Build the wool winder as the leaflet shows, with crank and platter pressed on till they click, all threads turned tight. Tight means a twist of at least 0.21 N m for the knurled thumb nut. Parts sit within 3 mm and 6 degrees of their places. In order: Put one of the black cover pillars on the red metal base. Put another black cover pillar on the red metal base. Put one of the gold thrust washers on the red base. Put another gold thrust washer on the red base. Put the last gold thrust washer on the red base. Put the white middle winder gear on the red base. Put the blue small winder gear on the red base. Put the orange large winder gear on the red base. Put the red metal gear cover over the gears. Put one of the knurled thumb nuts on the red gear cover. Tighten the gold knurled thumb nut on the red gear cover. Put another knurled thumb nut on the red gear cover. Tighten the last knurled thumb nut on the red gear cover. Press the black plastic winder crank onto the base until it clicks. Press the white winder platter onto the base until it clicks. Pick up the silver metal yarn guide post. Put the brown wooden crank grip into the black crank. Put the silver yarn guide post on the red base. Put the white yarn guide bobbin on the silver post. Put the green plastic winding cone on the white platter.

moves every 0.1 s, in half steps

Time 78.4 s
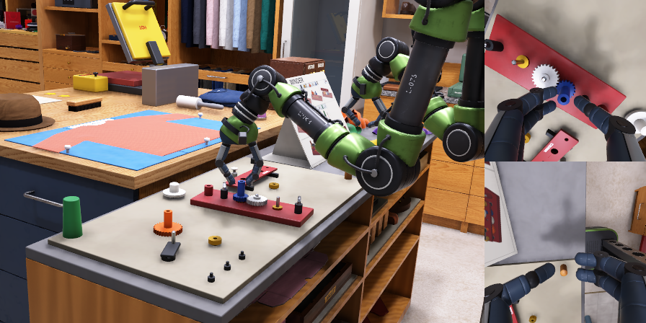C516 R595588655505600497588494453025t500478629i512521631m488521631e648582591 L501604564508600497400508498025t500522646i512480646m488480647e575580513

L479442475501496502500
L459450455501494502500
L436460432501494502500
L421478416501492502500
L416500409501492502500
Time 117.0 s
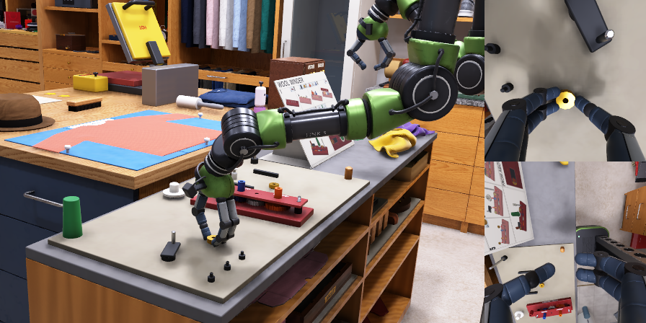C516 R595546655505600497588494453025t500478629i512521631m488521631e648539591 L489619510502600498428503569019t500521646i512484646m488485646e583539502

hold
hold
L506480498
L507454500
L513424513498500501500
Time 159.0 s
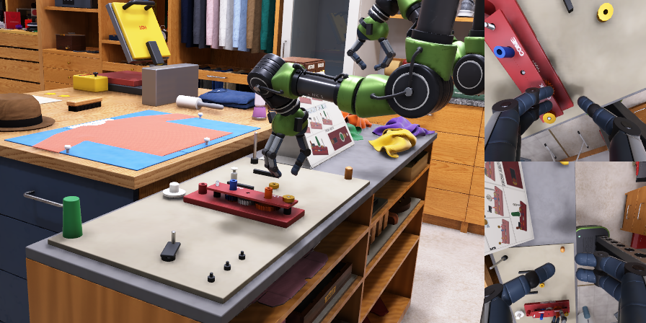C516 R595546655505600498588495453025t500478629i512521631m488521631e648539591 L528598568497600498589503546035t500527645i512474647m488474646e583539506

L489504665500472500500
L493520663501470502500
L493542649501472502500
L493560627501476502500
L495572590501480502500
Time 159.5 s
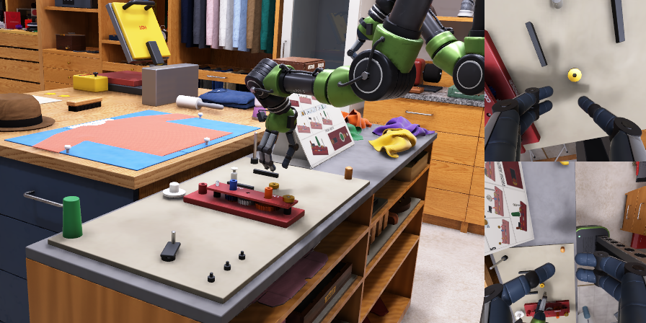C516 R595546655505600498588495453025t500478629i512521631m488521631e648539590 L526605599497600496578504562036t500527645i512474647m488474646e569535523

L497572557503486501500
L498552526
L500528507503496501500
hold
hold
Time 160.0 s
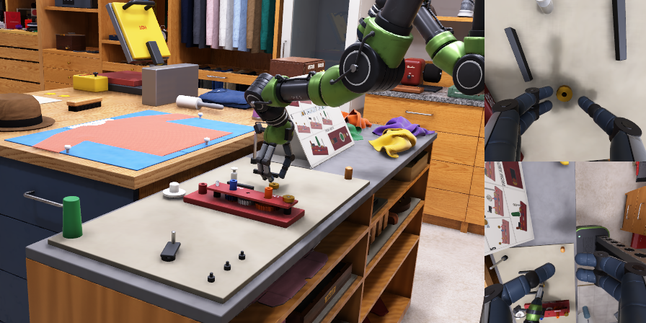C516 R595546655504600497588495453025t500478629i512521631m488521631e648539590 L525614605497600497575504566036t500527645i512474647m488474646e566532530

L502500499
hold
hold
L502504496
L504510495
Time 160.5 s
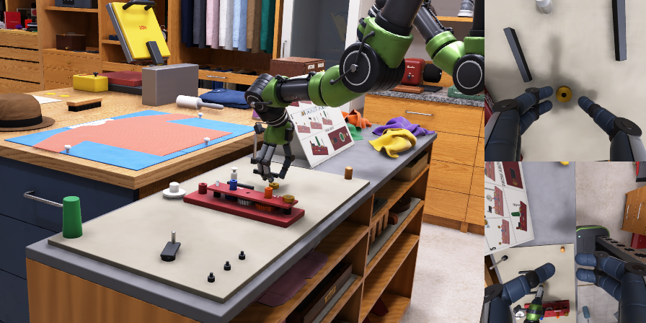C516 R595546655505600497588495453025t500478629i512521631m488521631e648539590 L525614605497600497575504566036t500527645i512474647m488474646e566532530

L503518493
L502522496
L501522497
L502520499
L502514499
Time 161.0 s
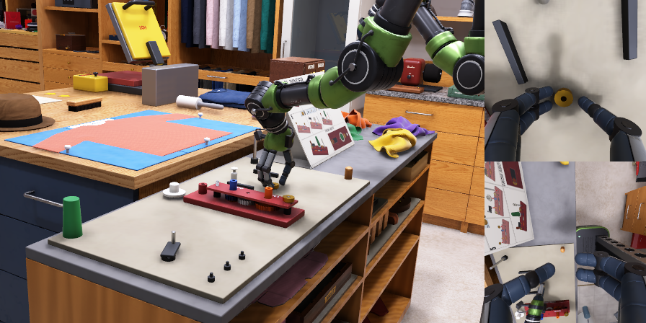C516 R595546655504600497588495453025t500478629i512521631m488521631e648539590 L526619604497600497575504566036t500527645i512474647m488474646e565532531

L502510499
hold
L501502497
hold
Lt500497501i500504500m500504500
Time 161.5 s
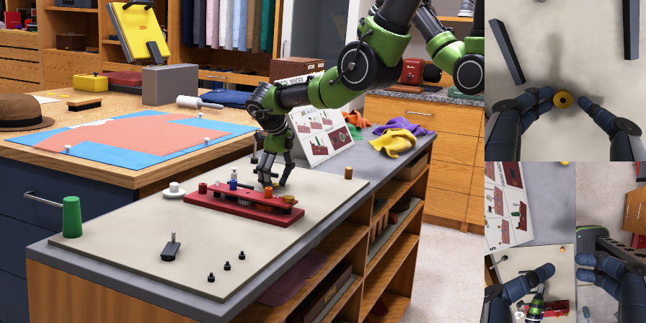C516 R595546655504600497588495453025t500478629i512521631m488521631e648539590 L526619604497600497575504566035t500527645i512474647m488475646e564532531

Lt500496501i500505500m500505500
Li500505500
Lt500495500i500505500m500505500
Lt500494499i500505500m500505500
Lt500493499i500505500m500505500
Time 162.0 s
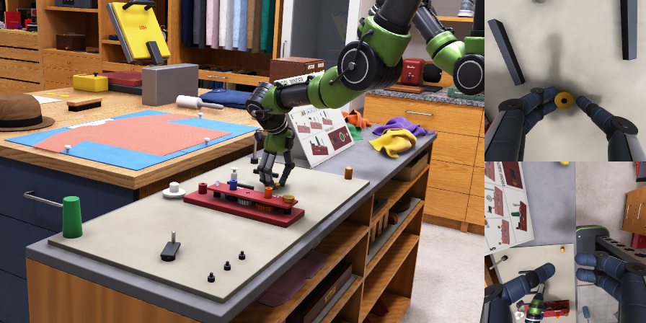C516 R595546655504600497588495453025t500478629i512521631m488521631e648539591 L526619605498600498575503566025t500524646i512481647m488482647e564532531

Li500505500m500505500
Lt500494500i500505500m500505500
Lt500498499i500501499m500501499
Lt500494498i500503498m500503498
Lt500490496i500506497m500505497
Lt500489497i500507498m500506498
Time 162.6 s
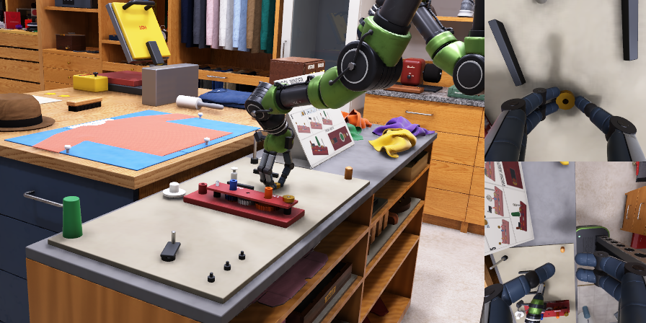C516 R595546655504600497588495453025t500478629i512521631m488521631e648539591 L526619605497600498575503566020t500521645i512484646m488484646e564532531

Lt500490497
Lm500506498
hold
hold
L499484496500496500500
L497462492500490500500
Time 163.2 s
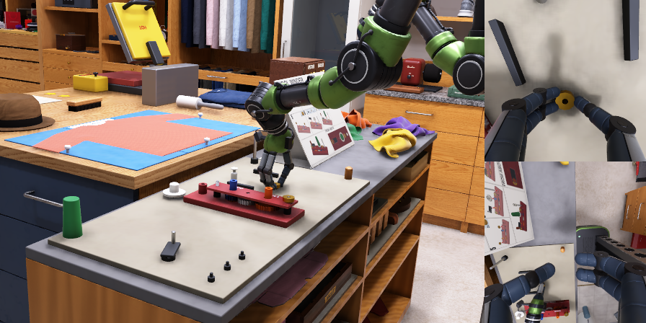C516 R595546655504600497588495453025t500478629i512521631m488521631e648539590 L526619604497600497575504566019t500520645i512484647m488484646e565532531

L485434484501478502500
L467416469501464502500
L443414446500448500500
L417422425500434500500
L398444407500422500500
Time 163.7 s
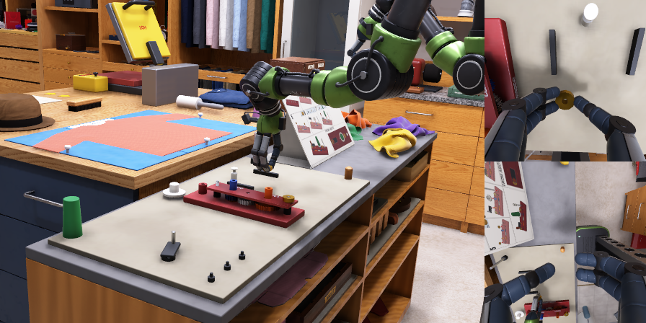C516 R595546655504600497588495453025t500478629i512521631m488521631e648539590 L517604597498600497554504584019t500520645i512484647m488484646e568535522

L383466395500414500500
L378488391501414502500
L379502393499420503500
L399514409499438503500
L425520430498456501500
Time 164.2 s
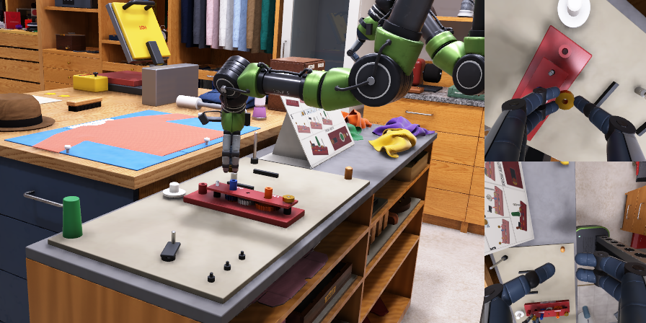C516 R594546655504600497588495453025t500478629i512521631m488521631e648539590 L493601576500600497500503600019t500520645i512484647m488484646e567536515

L454516456498474501500
L478510478
L493502493499496503500
hold
hold
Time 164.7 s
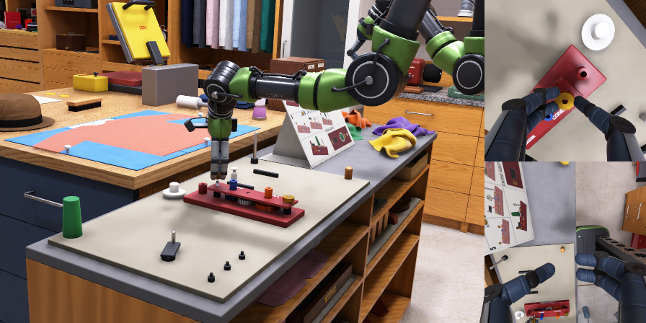C516 R595546655505600497588495453025t500478629i512521631m488521631e648539590 L487603571500600496489504599019t500520645i512484647m488484646e565536514

hold
L503504501499500503500
L501508502i500508497
L501512502499502503500
L501510502
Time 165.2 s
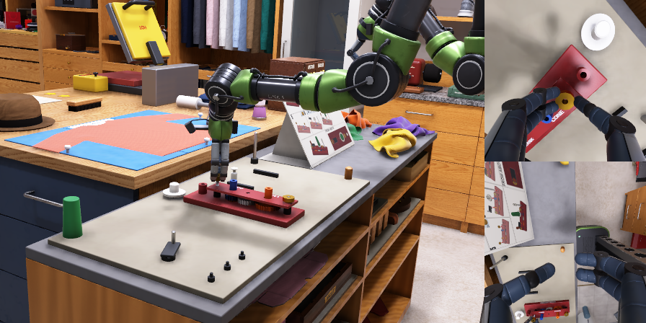C516 R595546655505600497588495453025t500478629i512521631m488521631e648539590 L487605571498600496489504599019t500520645i512484646m488484646e565536514

L502510499
L502510499
L502510499
L502510499500506500500
L502508499500540500500
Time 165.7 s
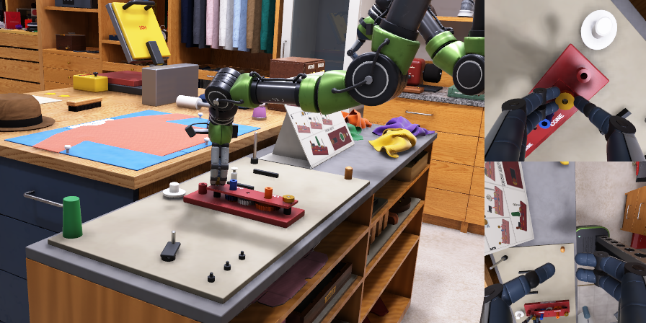C516 R595546655505600497588495453025t500478629i512521631m488521631e648539590 L487607571498600496492504600019t500520645i512484646m488484646e565536515

L502504499500580500500
L502502499500610500500
L502502499500624500500
L502502499501630497500
L503502501501632497500
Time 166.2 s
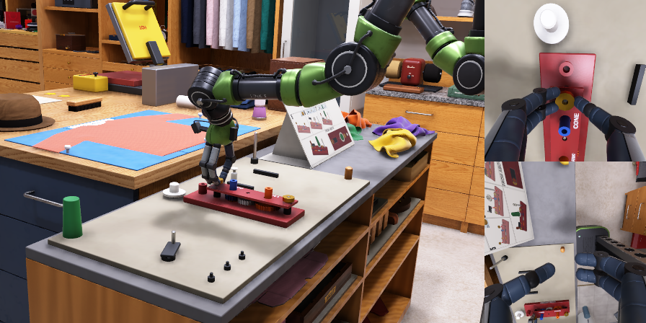C516 R595546655504600497588495453025t500478629i512521631m488521631e648539591 L487607571495600498564505577019t500520645i512484646m488485646e555532519

L503502501501632497500
L503502501501624497500t500494498i500506498m500504499
L503500501501590497500t500498500i500502500m500501500
Lt500501500i500499500m500499500
L503502501499520498500t500502500i500498500m500498500
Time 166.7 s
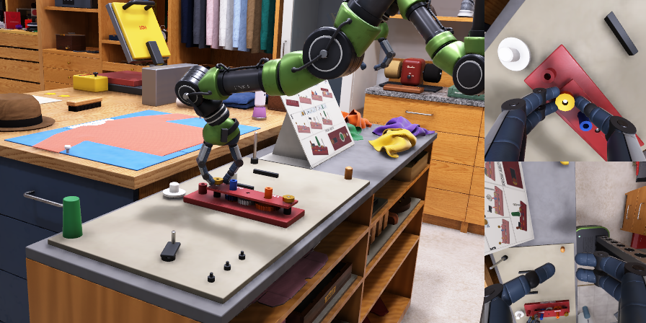C516 R594546655505600497588495453025t500478629i512521631m488521631e648539590 L488607572496600502598504521021t500522645i512483647m488483646e545526526

Lt500503500i500497500m500497500
Lt500504500i500496500m500496500
Lt500505500i500492500m500492500
Lt500503500
hold
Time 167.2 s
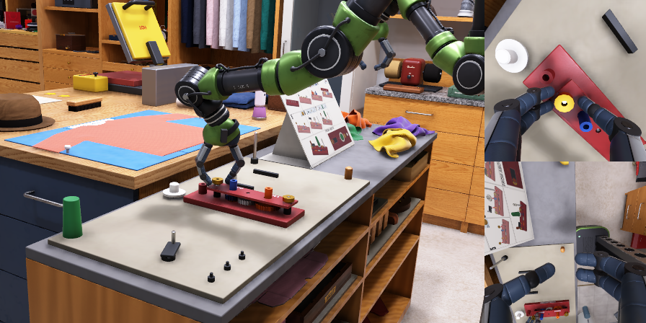C516 R595546655504600497588495453025t500478629i512521631m488521631e648539590 L488608572496600502598503520034t500527645i512476647m488475646e544525527

hold
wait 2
L492496481497500499500
L482494466496500501500
L474494460
L468496466497500499500
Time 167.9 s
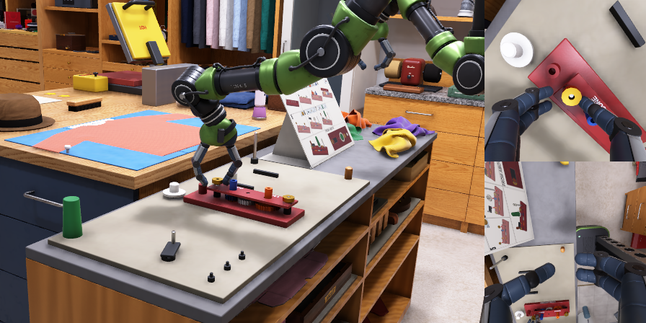C516 R595546655504600497588495453025t500478629i512521631m488521631e648539590 L485607568496600500598504519037t500529645i512474647m488474646e543525526

L462496479m500500501
L458498494
L459498510t500496500
L465498528t500494500
L478496543
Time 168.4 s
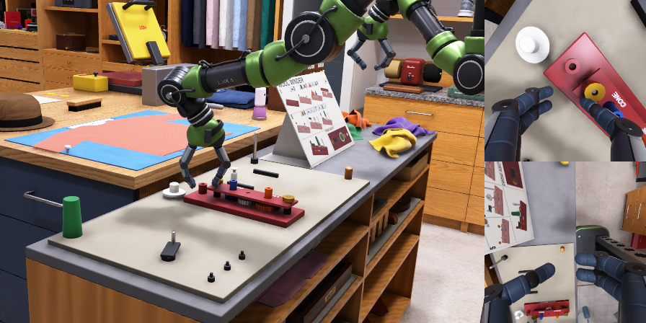C516 R594546654504600498588495453025t500478629i512521631m488521631e648539590 L478607565497600499598503519037t500528646i512474647m488474647e534518528

L495496554t500496500
L518500546t500501500
L535500535t500504501
L545500518t500506501
L549500501t500508501
